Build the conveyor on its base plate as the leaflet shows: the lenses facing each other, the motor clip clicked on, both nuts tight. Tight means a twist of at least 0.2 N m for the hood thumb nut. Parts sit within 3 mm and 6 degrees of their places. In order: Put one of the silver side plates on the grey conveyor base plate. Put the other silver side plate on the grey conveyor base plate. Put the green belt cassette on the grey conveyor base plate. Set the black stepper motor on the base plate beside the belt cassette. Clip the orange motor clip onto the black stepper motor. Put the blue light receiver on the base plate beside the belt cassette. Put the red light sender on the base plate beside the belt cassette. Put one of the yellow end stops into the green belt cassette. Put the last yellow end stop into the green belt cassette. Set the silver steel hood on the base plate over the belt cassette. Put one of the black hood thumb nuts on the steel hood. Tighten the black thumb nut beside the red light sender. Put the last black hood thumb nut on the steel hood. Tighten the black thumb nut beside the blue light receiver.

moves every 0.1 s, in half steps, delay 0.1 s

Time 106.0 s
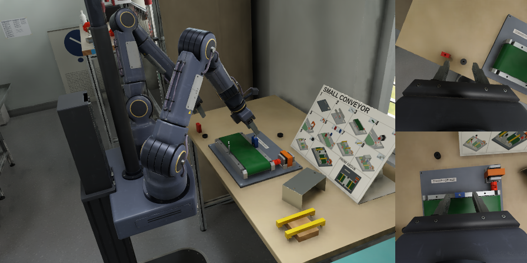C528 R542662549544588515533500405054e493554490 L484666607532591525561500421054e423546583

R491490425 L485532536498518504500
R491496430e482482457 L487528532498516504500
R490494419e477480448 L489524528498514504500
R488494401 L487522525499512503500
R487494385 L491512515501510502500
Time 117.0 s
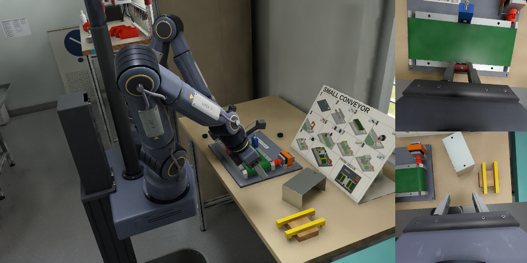C528 R533655467544588515533500406054e461549425 L515677544534593512532500405029e467552554

hold
hold
hold
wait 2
R511512491502500499478 L497478499
R524524482 L492458498
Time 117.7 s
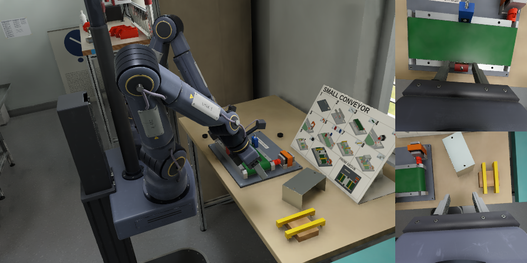C528 R533655467544588515533500406054e461549425 L515678544534593512532500405054e467552554

R526524481 L493458500
R523520483 L493468500
R522518482 L494472499
R522520482499500498500 L494472499
R523520483 L497470499
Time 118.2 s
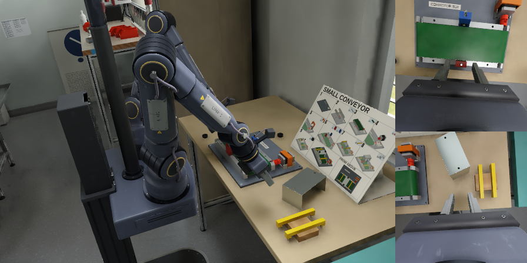C528 R539661462544588516533501406032e471546434 L514668543534593512532500405054e459548562

R524520482 L494472509499500498500
R527524479500502500500 L488476522
R528526477 L482478532501500497500
R527526479 L482478535
R530528476 L477478543501500497500
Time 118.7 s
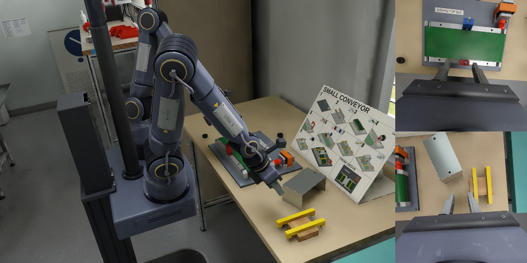C528 R548668457545588516532500405032e485549434 L511661548535593512532500405054e449546570

R541538467 L466482566501500494500
R547542466 L456488589503500493500
R539534471 L453492598503500493500
R523520483501500497500 L452490596501500494500
R507508493 L452490594501500494500
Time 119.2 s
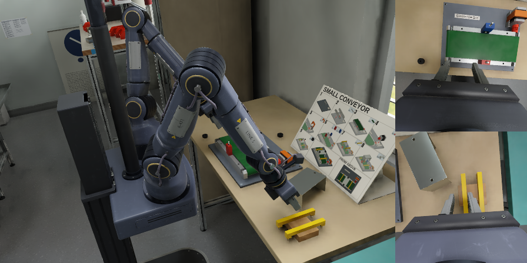C528 R557677450544588516532501405032e496556429 L503658566539591513532499405054e433545579

L454490592503500493500
L456490589504500495500
L460492579502500496500
R499498498 L470492561502500496500
L481494538
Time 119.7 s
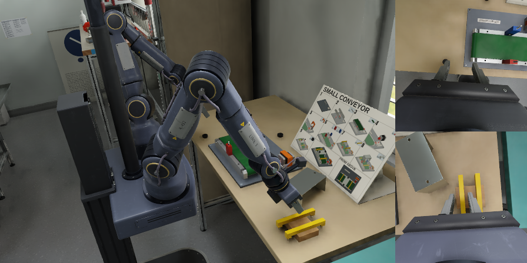C528 R559679449545588516532500405032e498557428 L491656589544589514532499405054e411547582

L490496518
hold
hold
hold
hold
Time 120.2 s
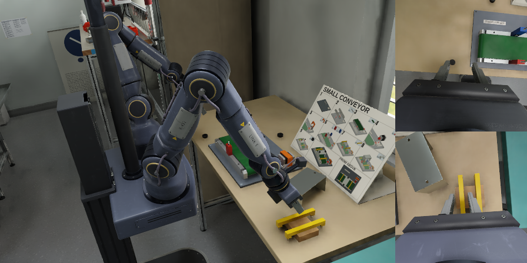C528 R559679449545588516532500405032e498557428 L489655594544588514531500405054e407548581

hold
R498498501
R497498502
hold
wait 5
R499520498
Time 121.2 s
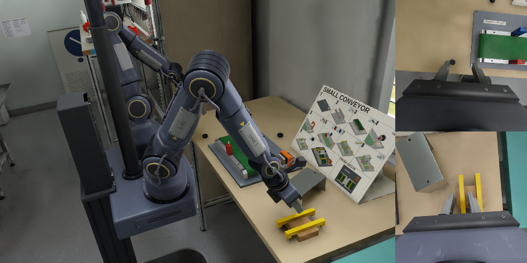C528 R558679449545588516532500405032e498557428 L489655594544588514532500405054e407548581

R501538497498500501500
R502544499e555520539
R501536497e548518539
R499522498e529512524
Re510504508
